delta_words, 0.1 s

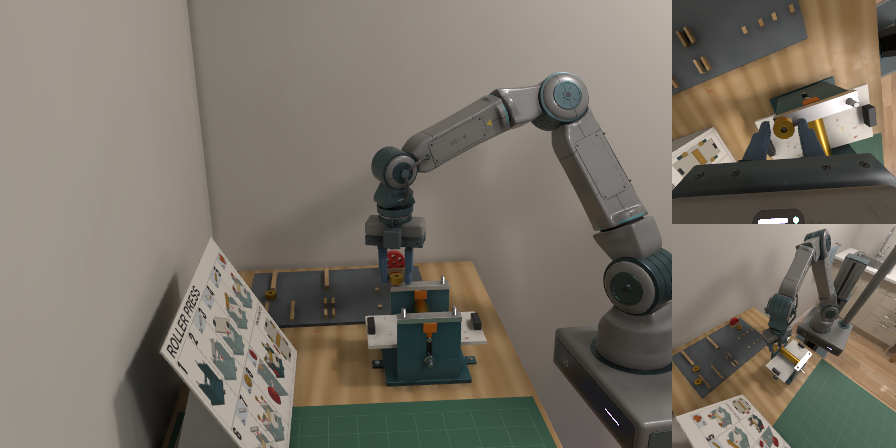R 95 592 1262, 1 100 0, 97 -1 -25, 36. Base. Camera 753, -1 35 94, 100 4 0

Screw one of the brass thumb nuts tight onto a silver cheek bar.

R down 1 tipaway 0 open 3 B500500500
